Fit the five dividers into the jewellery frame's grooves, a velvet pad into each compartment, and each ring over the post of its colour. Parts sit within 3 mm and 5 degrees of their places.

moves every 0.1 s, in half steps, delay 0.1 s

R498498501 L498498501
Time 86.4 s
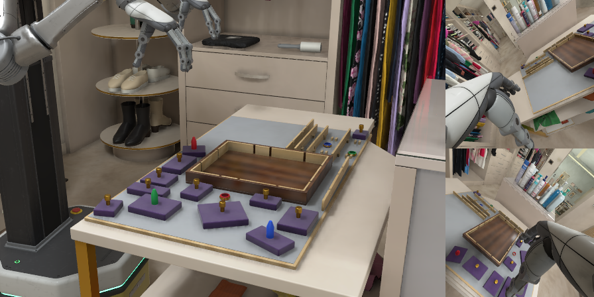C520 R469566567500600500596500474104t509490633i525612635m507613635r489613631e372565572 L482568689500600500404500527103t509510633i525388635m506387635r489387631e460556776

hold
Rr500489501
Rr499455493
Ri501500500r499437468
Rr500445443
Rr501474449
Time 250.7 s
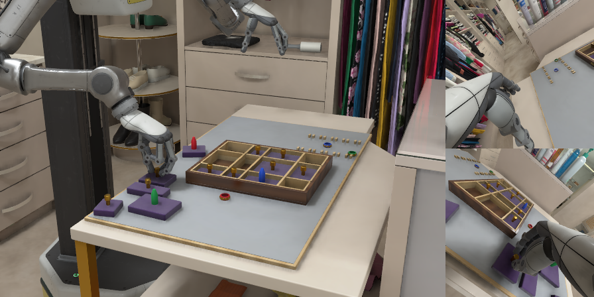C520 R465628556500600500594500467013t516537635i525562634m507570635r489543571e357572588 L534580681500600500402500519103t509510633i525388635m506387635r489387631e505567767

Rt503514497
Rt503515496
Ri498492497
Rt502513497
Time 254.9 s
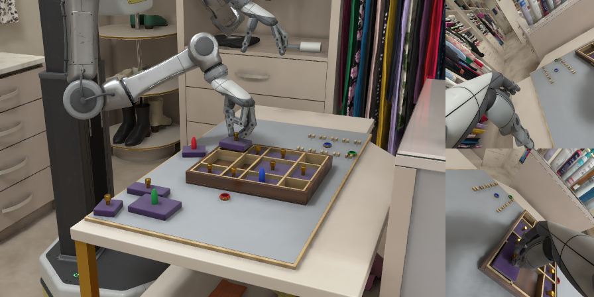C520 R513618597489599494594508466010t517541636i526564634m506570635r489543571e413596597 L534580682500600500402500519103t509510633i525388635m506387635r489387631e505567766

R494506499505500489500
R490508497506500488500
R492508496505500489500e471496494
R493510497503500490500e474496494
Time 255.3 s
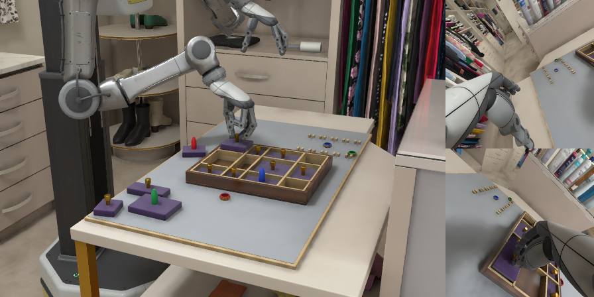C520 R513620597495600496594504466010t517541636i526563634m506570635r489543571e409596598 L534580682500600500402500519103t509510633i525388635m506387635r489387631e505567766

R493510497504500492500
R494512499
R497510500500500497500
R498510501
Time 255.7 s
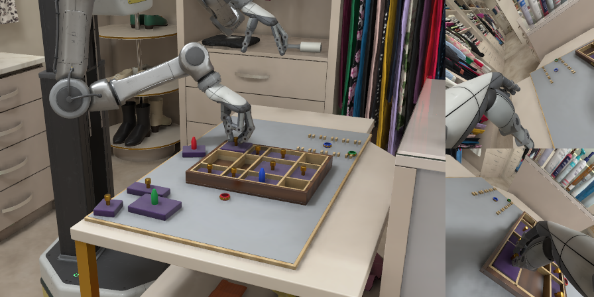C520 R512622597500600499594500466010t517541636i526563634m506570635r489543571e404595597 L534580682500600500402500519103t509510633i525388635m506387635r489387631e505567767

R498510501
R498510501
R497510500
R497506500
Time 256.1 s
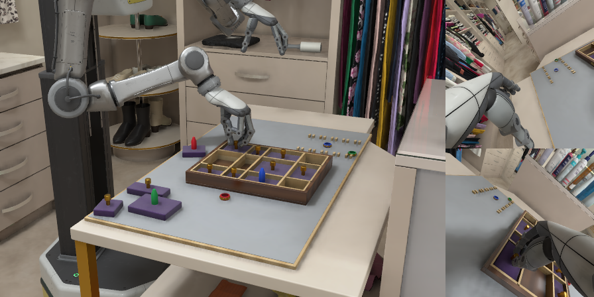C520 R512625597500600498594499466010t517540636i526563634m506570635r489543571e403595598 L534580682500600500402500519103t509510633i525388635m506387635r489387631e505567766

hold
hold
Rt500500499i499494498
Rt500500499i500499500
Rt500499500i500501500
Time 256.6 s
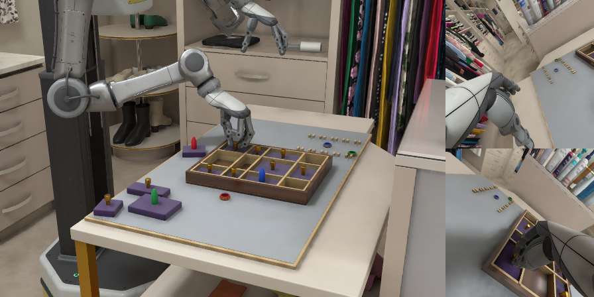C520 R512626597500600498594499466010t517540636i526564634m506570635r489543571e403595598 L534580682500600500402500519103t509510633i525388635m506387635r489387631e505567766

Rm500501500
Ri500501500m500502500
Rt500499500i500501500m500503500
Rt499496500i500504500m500505500
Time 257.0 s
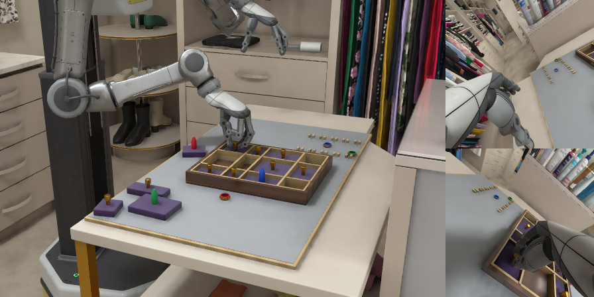C520 R512626597500600498594499466013t516539636i526565634m507571635r489543571e403595598 L534580682500600500402500519103t509510633i525388635m506387635r489387631e505567766

Rt499492499i500509500m500507500
Rt499492498m500505500
Ri500505501m500502500
Ri500501501m500499500
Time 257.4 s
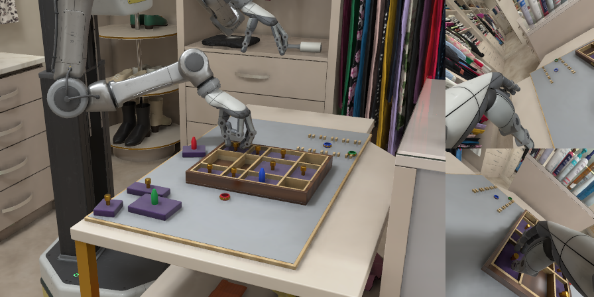C520 R512626597500600498594499466027t516533635i526573634m507578635r489543571e403595598 L534580682500600500402500519103t509510633i525388635m506387635r489387631e505567766

Rt500499500i500499501m500498500
Ri500498500m500497500
Rt500501500i500497500m500497500
Rt500501500i500497500m500497500
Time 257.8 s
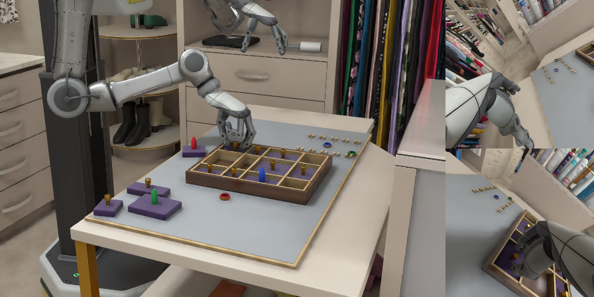C520 R512626597500600498594499466028t515530634i526573635m507575635r489543571e403595598 L534580682500600500402500519103t509510633i525388635m506387635r489387631e505567766

Rm500497500
Rm500497500
hold
hold
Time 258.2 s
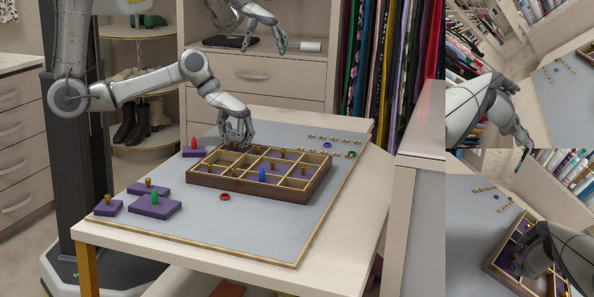C520 R512626597500600498594499466024t515530634i526571636m506571635r489543571e403595598 L534580682500600500402500519103t509510633i525388635m506387635r489387631e505567766

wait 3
R498500501
hold
R498492501
R496472501
R487456502500498500500
R467452509500492500500
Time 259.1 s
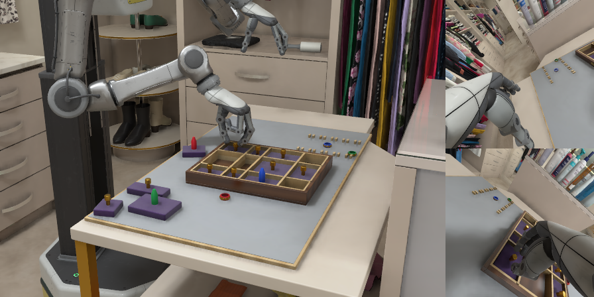C520 R511622597500600499594499466024t515530634i526571636m506571635r489543571e403595598 L534580682500600500402500519103t509510633i525388635m506387635r489387631e505567766

R440458516501484502500
R412472521501472502500
R397488524503466500500e394460458
R401500523503468500500e393452460
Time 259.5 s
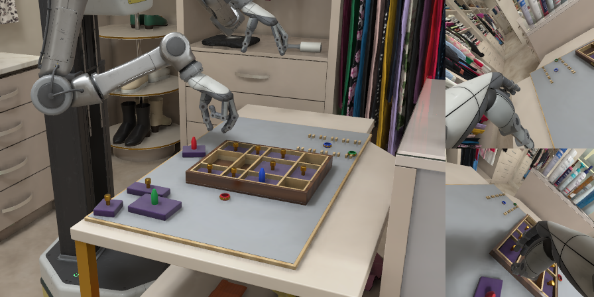C520 R498615600500600499598500480024t515531634i526571636m506571635r489543571e394592594 L534580682500600500402500519103t509510633i525388635m506387635r489387631e505567766

R423508520503476500500e417458473
R453516514501486502500
R476516507501494502500
R487512502
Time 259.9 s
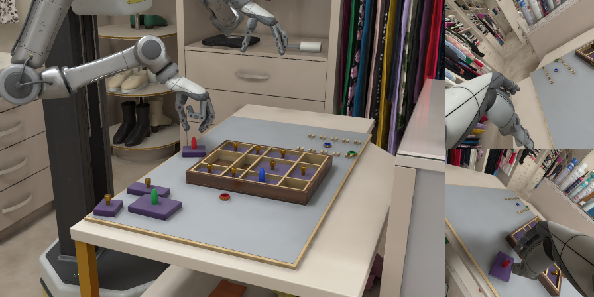C520 R484617604500600500600500495024t515531634i526570636m506571635r489543571e376584589 L534580682500600500402500519103t509510633i525388635m506387635r489387631e505567767

hold
hold
hold
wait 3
R498518501i500499500
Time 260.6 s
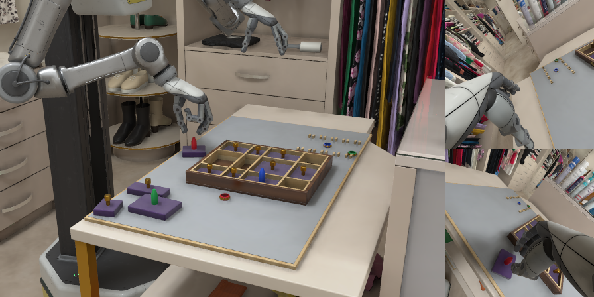C520 R483618604500600500600500495024t515531634i526570636m506571635r489543571e374583589 L534580682500600500402500519103t509510633i525388635m506387635r489387631e505567766

R498538501t500504499i499497499m500498499r500500499
R498544501t500501500i500499500m500499500r500500499
R498536501t500503500i500498500
R497522500t500507498i500497499m500497499r500500498
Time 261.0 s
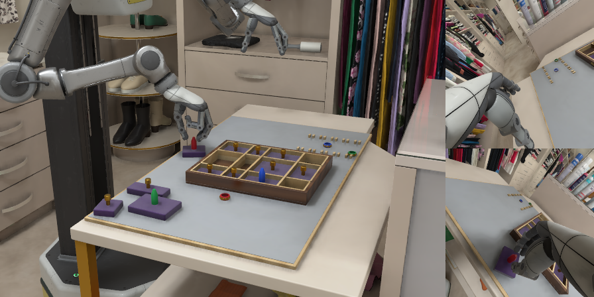C520 R483625604500600500600500495020t516533634i525569635m506570634r489543571e373583590 L534580682500600500402500519103t509510633i525388635m506387635r489387631e505567766

Rt500499500i500501500m500500501r500500501
hold
Rm500501501
Rt501505501i500496500
